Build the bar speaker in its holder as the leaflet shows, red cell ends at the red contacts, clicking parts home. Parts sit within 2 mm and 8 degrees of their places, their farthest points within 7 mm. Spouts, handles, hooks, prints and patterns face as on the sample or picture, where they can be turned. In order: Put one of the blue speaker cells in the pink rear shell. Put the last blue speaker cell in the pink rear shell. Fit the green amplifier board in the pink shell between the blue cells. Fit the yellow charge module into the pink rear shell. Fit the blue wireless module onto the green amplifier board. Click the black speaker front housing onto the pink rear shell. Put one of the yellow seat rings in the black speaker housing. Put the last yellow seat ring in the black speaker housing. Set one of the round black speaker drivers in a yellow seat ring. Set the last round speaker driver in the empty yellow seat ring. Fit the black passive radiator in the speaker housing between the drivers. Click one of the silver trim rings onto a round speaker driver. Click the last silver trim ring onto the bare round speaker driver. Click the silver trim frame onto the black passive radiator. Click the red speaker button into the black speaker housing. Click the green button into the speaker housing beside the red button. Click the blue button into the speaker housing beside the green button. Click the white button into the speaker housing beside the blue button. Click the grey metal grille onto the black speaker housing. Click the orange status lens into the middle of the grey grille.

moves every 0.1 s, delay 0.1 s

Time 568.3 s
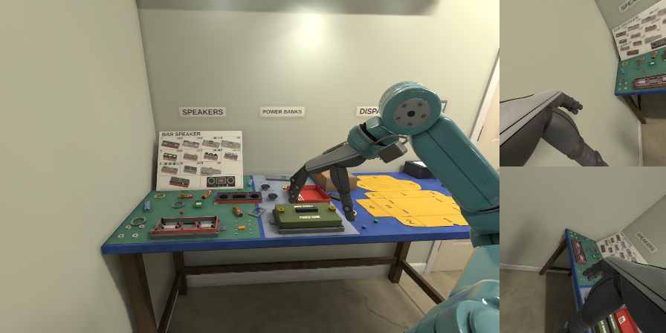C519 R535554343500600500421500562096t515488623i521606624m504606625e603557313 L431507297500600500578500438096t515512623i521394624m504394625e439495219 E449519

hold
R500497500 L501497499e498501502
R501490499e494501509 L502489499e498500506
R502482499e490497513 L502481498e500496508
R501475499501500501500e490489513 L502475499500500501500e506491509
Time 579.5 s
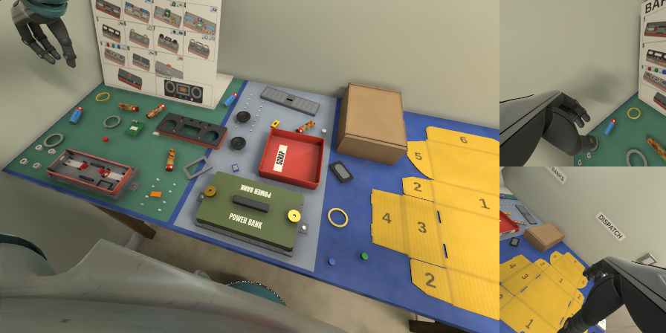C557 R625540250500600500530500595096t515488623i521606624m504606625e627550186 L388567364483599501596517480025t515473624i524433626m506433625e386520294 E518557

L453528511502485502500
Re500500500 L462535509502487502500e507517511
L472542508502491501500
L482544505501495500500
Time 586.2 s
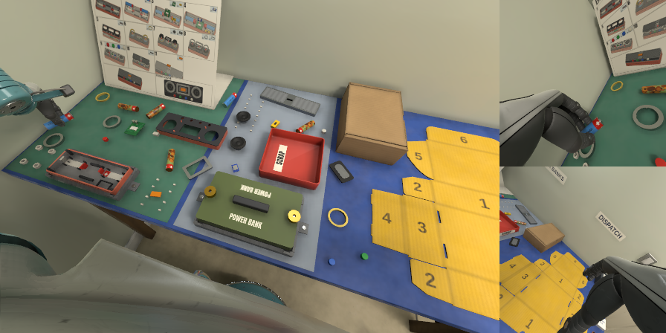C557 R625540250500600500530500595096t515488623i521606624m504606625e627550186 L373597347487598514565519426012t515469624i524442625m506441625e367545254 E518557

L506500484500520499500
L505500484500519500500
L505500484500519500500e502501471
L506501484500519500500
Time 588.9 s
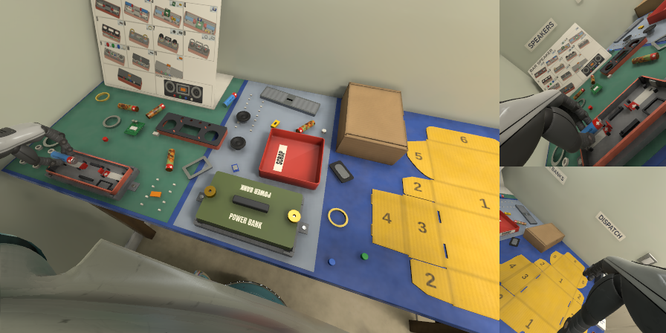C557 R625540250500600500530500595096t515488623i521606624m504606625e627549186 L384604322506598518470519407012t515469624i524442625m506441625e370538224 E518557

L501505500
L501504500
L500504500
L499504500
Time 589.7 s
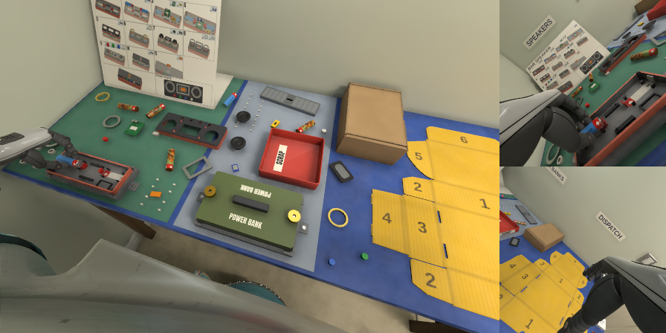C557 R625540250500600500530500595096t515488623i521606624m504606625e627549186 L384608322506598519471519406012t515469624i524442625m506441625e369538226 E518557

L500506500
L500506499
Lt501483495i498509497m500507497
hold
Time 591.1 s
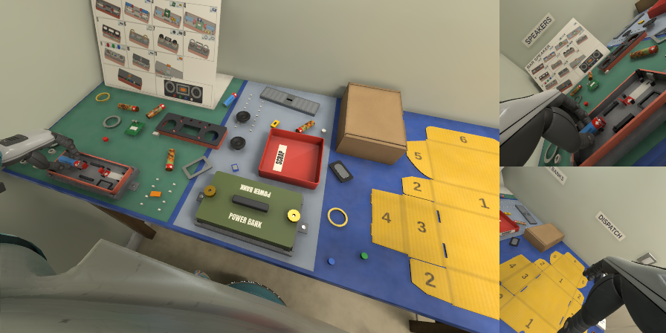C557 R625540250500600500530500595096t515488623i521606624m504606625e627550186 L384610323506598518471519406011t514468624i523442625m507441625e369538227 E518557

L500511499
hold
hold
L500512499
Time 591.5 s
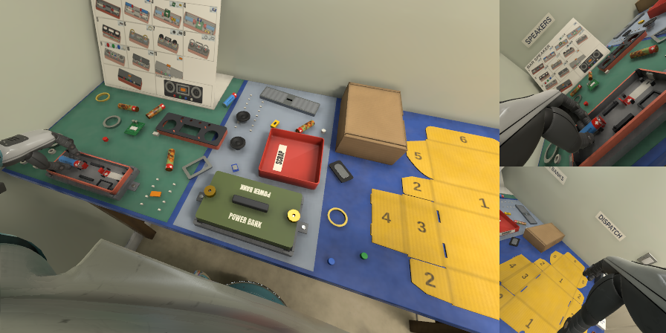C557 R625540250500600500530500595096t515488623i521606624m504606625e627550186 L384610323506598518471519406011t514468624i523442625m507441625e369538228 E518557

L500513499
L500513499498501500500
hold
hold
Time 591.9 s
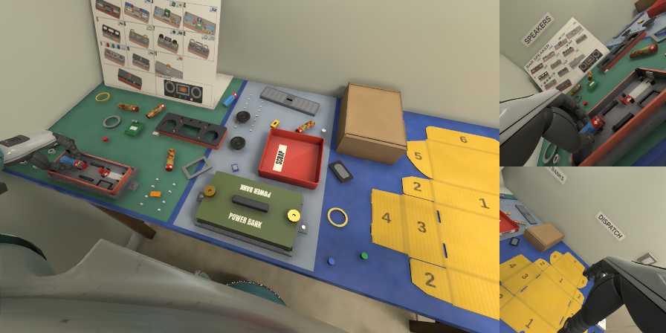C557 R625540250500600500530500595096t515488623i521606624m504606625e627550186 L384611323506598518471519406012t514468624i523441625m508441625e368538228 E518557

L500505499499500500500t503483495i499509497m498508497
L500500500500500500500t501494498i500503499m499503499
L500499500t500501500i500499500m501500500
Lt500501500m501499500
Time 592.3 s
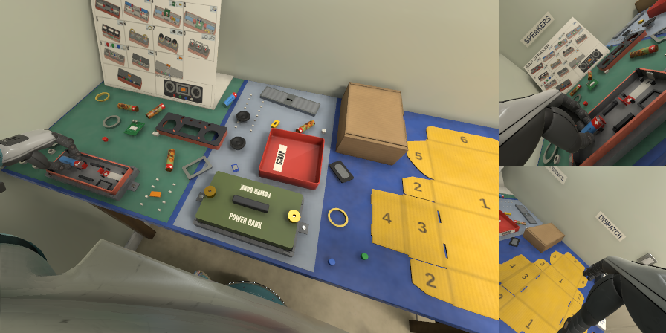C557 R625540250500600500530500595096t515488623i521606624m504606625e627549186 L384610323506598517471518406013t514469624i524441625m507440625e369538227 E518557

Lt500501500i499498500m501498500
Lt500502500i500498500m500498500
L500496500t500504500i500494500m500494500
L500492500t501504500m499495500
L500487500t501502500
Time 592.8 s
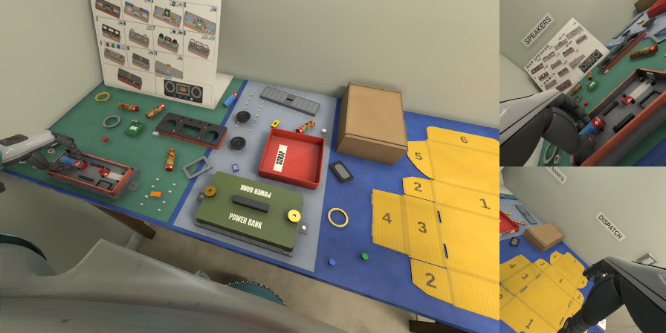C557 R625539250500600500530500595096t515488623i521606624m504606625e627549186 L384609323506598518471519406019t514472624i524437625m508437625e369538227 E518557

L500485500t501500500
L500486500
L500488500
L500493500
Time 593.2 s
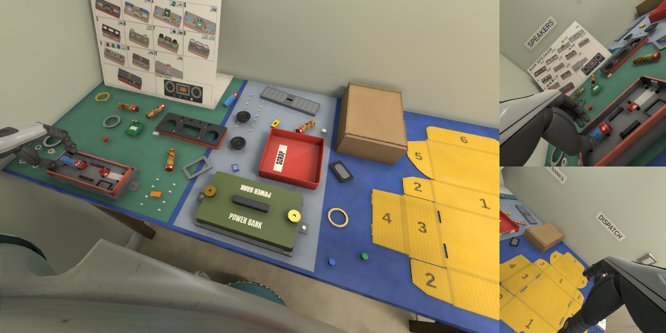C557 R625540250500600500530500595096t515488623i521606624m504606625e627549186 L384604323506598518471519406025t515473624i524433625m507433625e369536225 E518557

hold
hold
L503503500496500502500t500497500i500503500m499503500
L505505500491500503500t500495500i500505500m499506500
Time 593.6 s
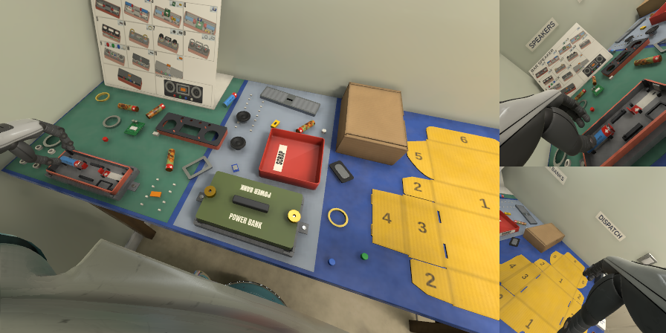C557 R625540250500600500530500595096t515488623i521606624m504606625e627549186 L384602323506598518471519406025t515473624i524433625m507433625e370535225 E518557

L507507501489500504500t500495500i500505500
L506507501490500504500t500495500i500506500m500506500
L505506500491500503500t500496500i500506500m500505500
L504504500493500502500t500496500i500506500m500505500
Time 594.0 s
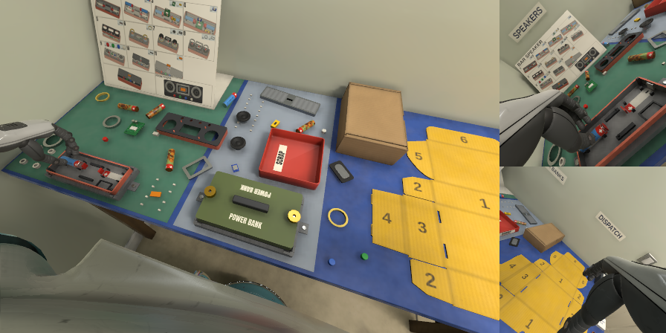C557 R625540250500600500530500595096t515488623i521606624m504606625e627549186 L386604322501600504470504405014t515468624i524439626m506439626e368530232 E518557

Lt500496500i500506500m500506500
Lt500495500i500506500m500506500
Lt500495500i500506500m500505500
Lt500495500
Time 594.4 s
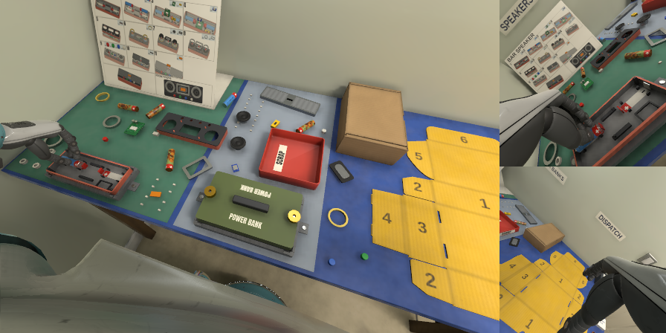C557 R625540250500600500530500595096t515488623i521606624m504606625e627549186 L387605322499600498470498405002t515463624i524446626m506446626e367529236 E518557

Lt500495500
L500502500t500496499i499503499m500503499
L500504500t501494498i499503499m500504498
L500505500t501496498m500503498
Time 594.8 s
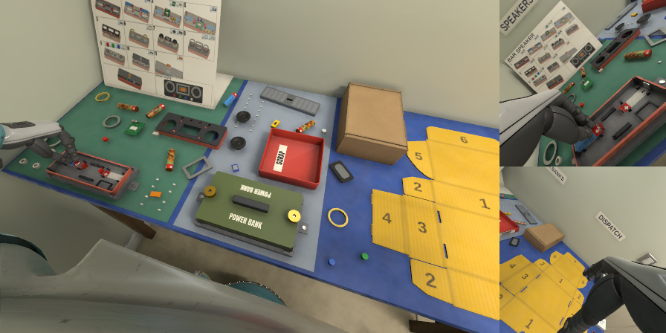C557 R625540250500600500530500595096t515488623i521606624m504606625e627549186 L387606322499600498470498405000t515459625i524449626m506449626e367529236 E518557

L500504500t500497499i500501499m500501499e499504500
L500504499t500497499
Lt501493497i499503498m500503499
L500503499499500500500t501489496i498505498m500504498
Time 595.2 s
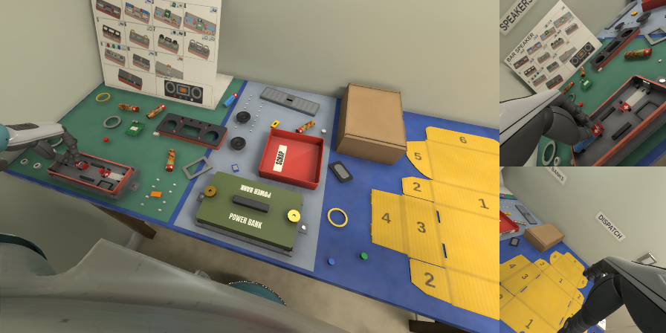C557 R625540250500600500530500595096t515488623i521606624m504606625e627550186 L387607323499600498470498404000t515459624i524450625m506451624e367530236 E518557

hold
L500503499t500494499i499505499m500504500
hold
L500505499m499502499
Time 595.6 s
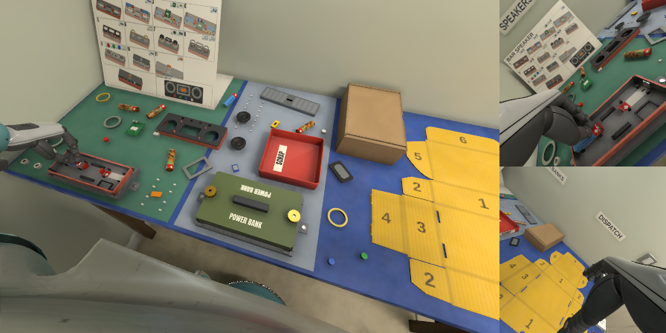C557 R625540250500600500530500595096t515488623i521606624m504606625e627550186 L387607323499600498470498404000t515458624i524450625m507451624e367530236 E518557

L500507499499500500500t500496498i499501499m499500499
L499509498498500500500t501491497i499503499m499503499
L499510499t501493498i499504499m500503500
hold
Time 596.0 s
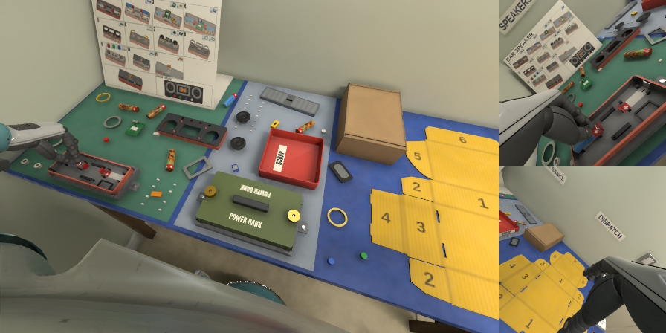C557 R625540250500600500530500595096t515488623i521606624m504606625e627550186 L387608323499600498470498404000t515459624i523452625m506452624e367531237 E518557

hold
Lt501492497
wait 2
L499504498499500500500
L500499499500500500500
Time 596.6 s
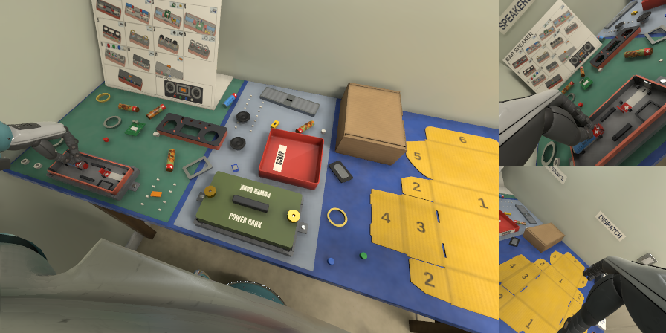C557 R625540250500600500530500595096t515488623i521606624m504606625e627550186 L387608323499600498470497405000t515460624i524452625m506453624e367530237 E518557

L500494500i499501499m500500499
L500489500
L500486500t501491497i499502499m499502498
L500486500t501490497i499504499
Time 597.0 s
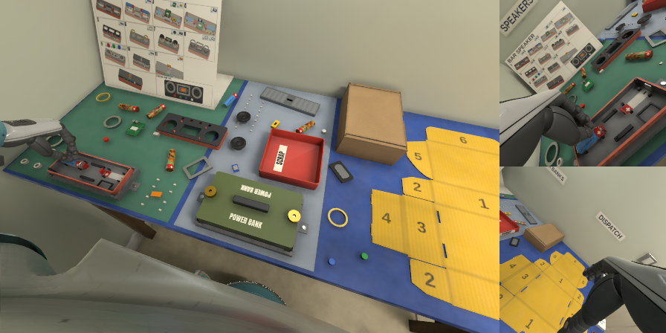C557 R625540250500600500530500595096t515488623i521606624m504606625e627550186 L388604323499600498470497405000t515458624i524450625m507451624e367530236 E518557

L500491500t501490496m499504498
Lt501490497i498505498
Lt501491497
hold
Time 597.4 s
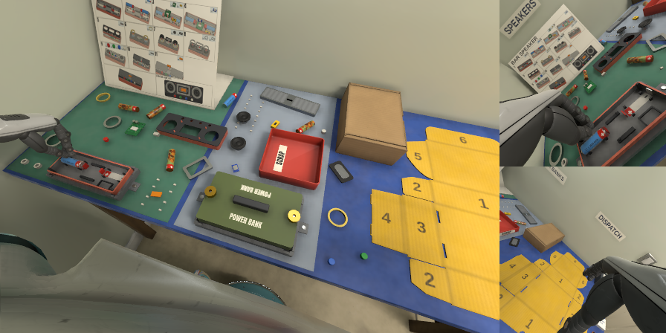C557 R625540250500600500530500595096t515488623i521606624m504606625e627550186 L388601323499600498470497405000t515457624i524450625m506451624e368529235 E518557

Lt501494498i499503499m500502499
L501503500t500498499i500501499m501501500
L502509499
L502512498m500501500
L501511498
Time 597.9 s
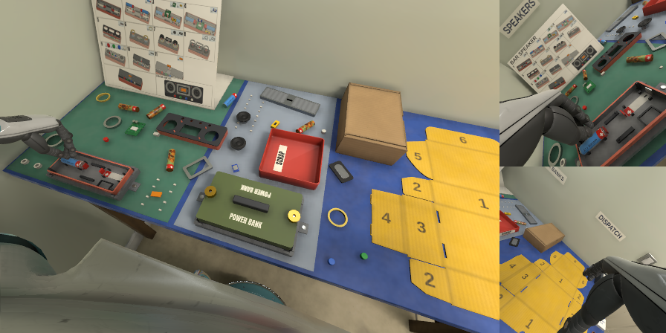C557 R625540250500600500530500595096t515488623i521606624m504606625e627550186 L388603323499600498470497405000t515458624i524450625m506450625e368529235 E518557

L501508499
hold
hold
hold
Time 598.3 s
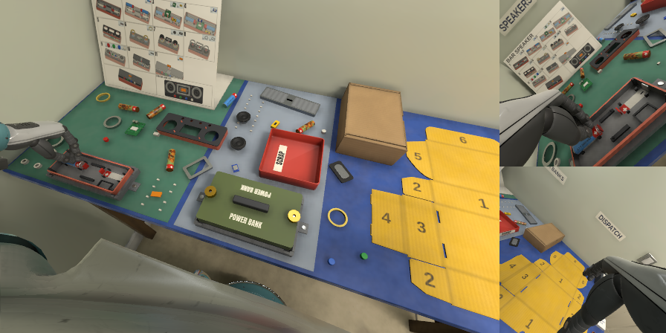C557 R625540250500600500530500595096t515488623i521606624m504606625e627550186 L388606322499600498470497405000t515458624i524449625m506450625e367529236 E518557

L499502500
L499504500
L500504500
L500503500
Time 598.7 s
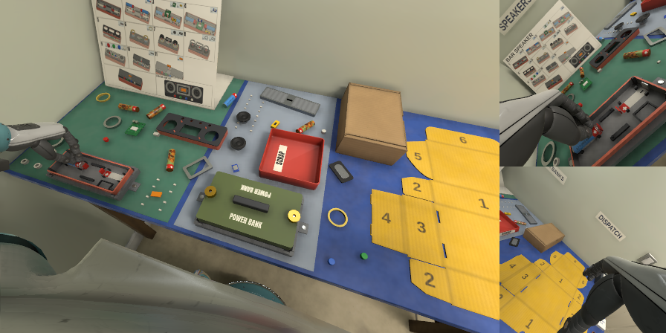C557 R625540250500600500530500595096t515488623i521606624m504606625e627550186 L388607322499600498470498405000t515458624i524450625m506451625e367529236 E518557

L500503499e500504499
L500503499t500495499i499503500
Lt501491497i498505499m500503499
Lt501490497i498505498
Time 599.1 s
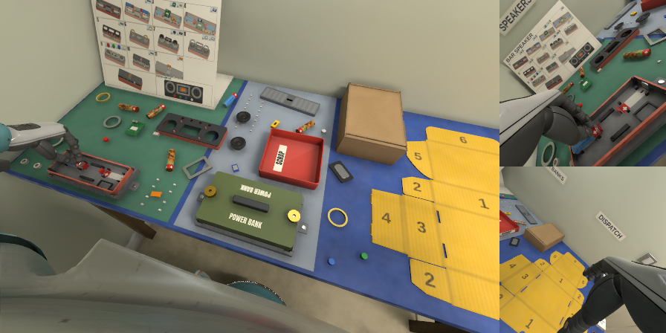C557 R625540250500600500530500595096t515488623i521606624m504606625e627550186 L388607322499600498470498405000t515458624i524450626m506451624e367530236 E518557

Lt501492498i499507498m500504499
L500504499t501494498i499505498
L500505499
L500507499498500500500
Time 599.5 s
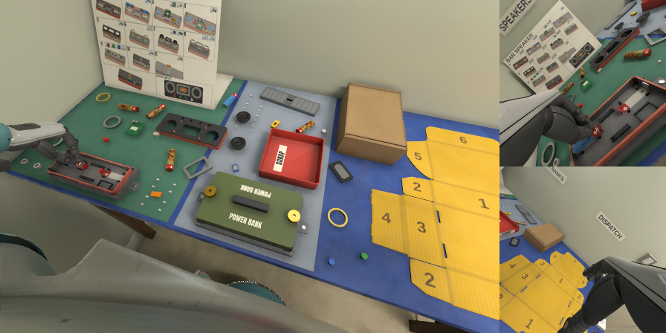C557 R625540250500600500530500595096t515488623i521606624m504606625e627550186 L388607323499600498470498405000t515458624i524452625m506452624e367530236 E518557

L500508498
L500510498
L500511498
L499512498
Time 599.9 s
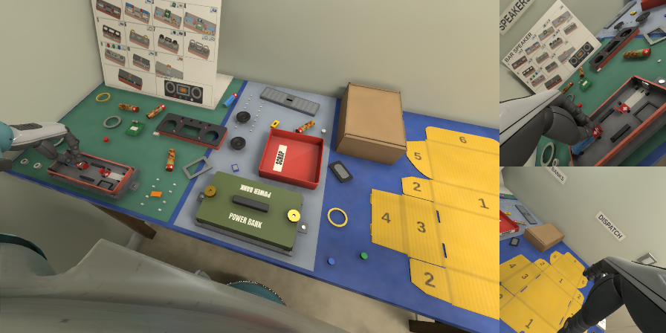C557 R625540250500600500530500595096t515488623i521606624m504606625e627550186 L388608323498600498470497405000t515459624i524452625m506453624e367530237 E518557

L499512497498500500500i499502499m500501500
Lt501491497
Lt501490497i499503499
Lt501489496i499504498m500502499
hold
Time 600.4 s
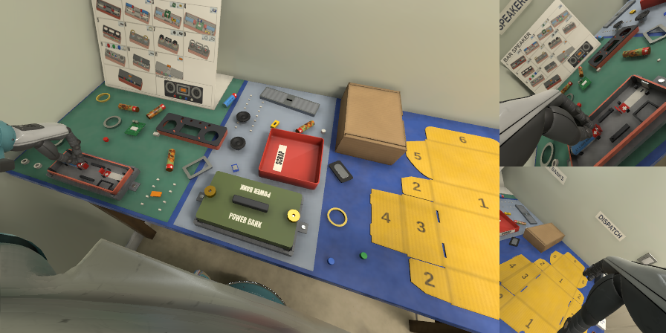C557 R625540250500600500530500595096t515488623i521606624m504606625e627550186 L388608323498600497470497405000t515459624i524451625m506452623e367530238 E518557

Lt501490497i499505498m500504500
L499511498t501494498m500503500
L499506499499500500500
L500499499500500500500i498501499m499500500
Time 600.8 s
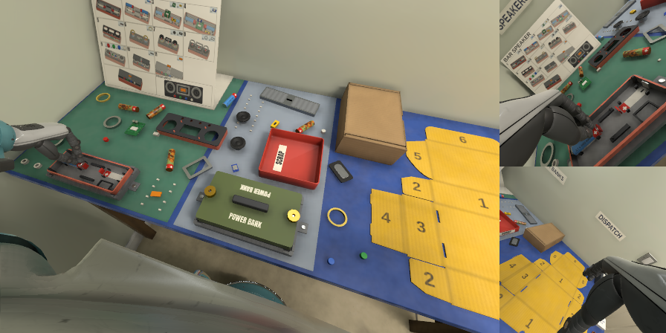C557 R625540250500600500530500595096t515488623i521606624m504606625e627550186 L388608323498600497470497405000t515459624i524452625m506453623e367530238 E518557

L500494499i498504499m500502500
L500489499t500492497i499502499m500501499
L500485500t501491498
L500486500t500492498
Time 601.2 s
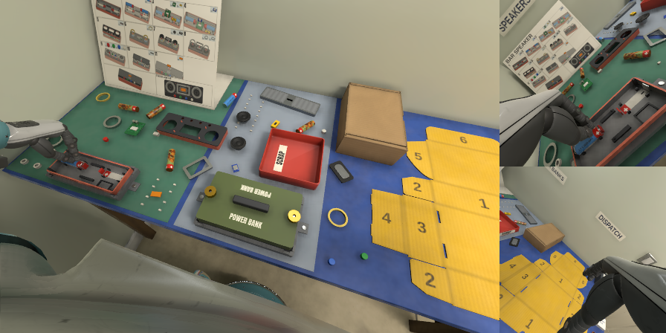C557 R625540250500600500530500595096t515488623i521606624m504606625e627550186 L388605323498600497470497405000t515458624i524452625m507452624e367529236 E518557

L500491500t501493498
Lt500496499i499500500m500501500
hold
Lt500497499i500499500m499500500
Lt500498499
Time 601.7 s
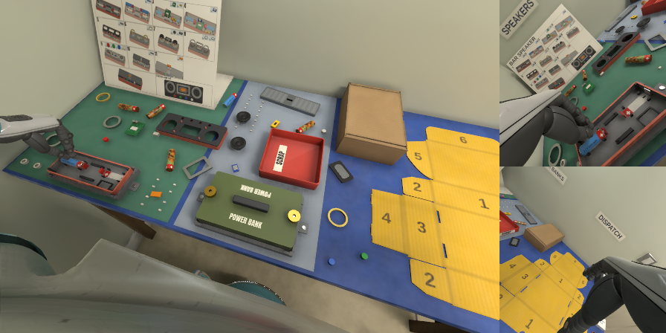C557 R625540250500600500530500595096t515488623i521606624m504606625e627550186 L388602323498600497470497405000t515459625i523451625m507451625e368529235 E518557

hold
Li500499500
Lt500497499
hold
Lm501500500
hold
Li501498500
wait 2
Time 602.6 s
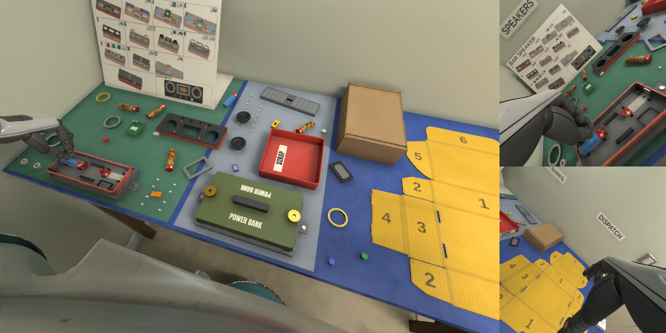C557 R625540250500600500530500595096t515488623i521606624m504606625e627550186 L389602323498600497470497405000t515460624i523452625m507451625e368529235 E518557

hold
Lt500498499
hold
hold
Lt500497499
Lt500496499m500501500
hold
hold
Lt500497499
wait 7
Lt500497499
Li501497501m499500500
hold
Li501498500
Li501496501
Lt499503500i502490502m500501499
Lt499518503i502476505m499510484
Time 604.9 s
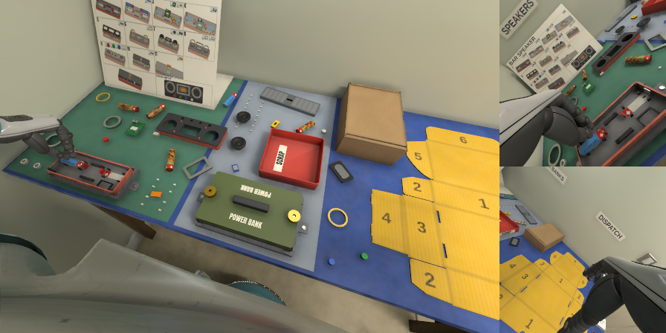C557 R625540250500600500530500595096t515488623i521606624m504606625e627550186 L389602323498600497470497405000t515459624i524451625m506451625e368529235 E518557

Lt498535503i499456502m499512465
Lt499542500i495455498m500505456
Lt501536496i492466495m501496466
Lt501524495i493481495
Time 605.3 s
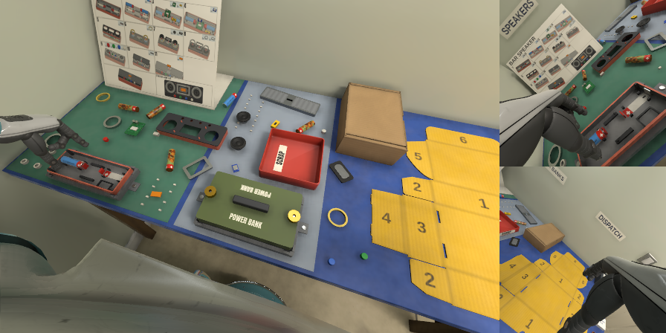C557 R625540250500600500530500595096t515488623i521606624m504606625e627550186 L389602323498600497470497405046t513496627i522408628m505461584e368529235 E518557

Lt501512497i495489496m501497495
hold
hold
L506495504501496500500t501499500i499502500
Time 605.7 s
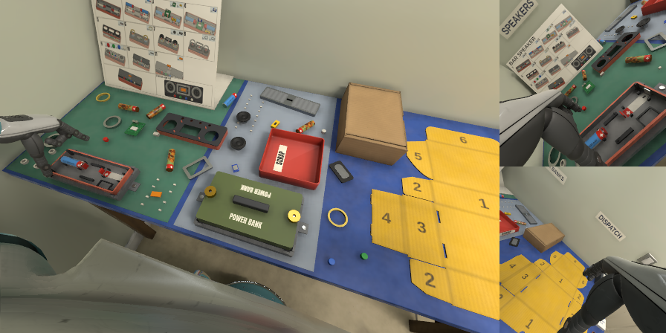C557 R625540250500600500530500595096t515488623i521606624m504606625e627550186 L389602323498600497470497405070t514512623i516398625m506457574e368529235 E518557

L513490509502492500500t501494501i500507500
L526492516502489500500t501488501i500511500e498506515
L536496523502486500500t500484501e496513527
L544498528503484500500t500486500i500509499e497517541
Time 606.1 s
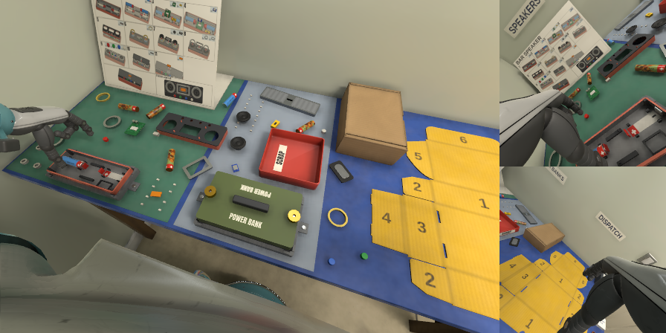C557 R625540250500600500530500595096t515488623i521606624m504606625e627550186 L396599327498600499482499402056t516504624i516408626m506457575e367529238 E518557

L546497530504483500500t500487500i500512500
L548496530504482500500t500487500i500513500
L549497529504482500500t500487500i500513500
L549498528504482500500t500489500i500512500
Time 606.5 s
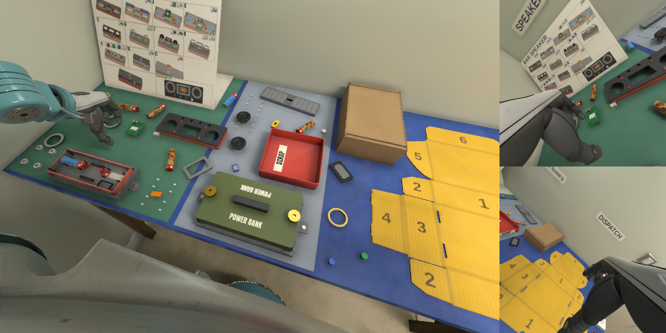C557 R625540250500600500530500595096t515488623i521606624m504606625e627550186 L415598340497600503506504400033t515487624i516422625m506457575e367535259 E518557

L549498526504482500500t500491500i500505500
L550499525504482500500t500492500i500505500
L552500523503482500500t500501500
L553500522503483500500t500497499i500508499m500500498
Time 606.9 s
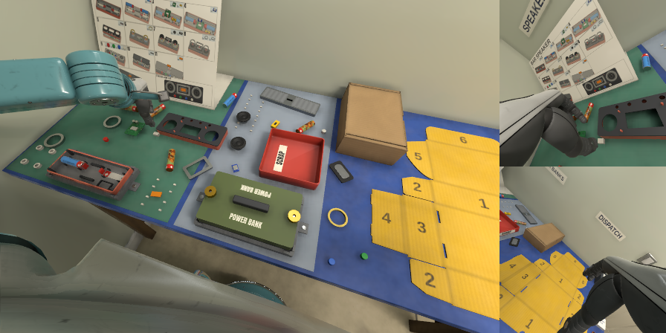C557 R625540250500600500530500595096t515488623i521606624m504606625e627550186 L436597352495600508532509406017t515476624i516430625m506457575e379540288 E518557

L553500521504483500500t500498500i499502500m500499500e558507553
L552501521504483500500t500496499i500503499m500500499e562506545
L552501521504483500500t500500501i500498500m500500501e564507537
L552502523503482500500t500499500i500501500e568508530
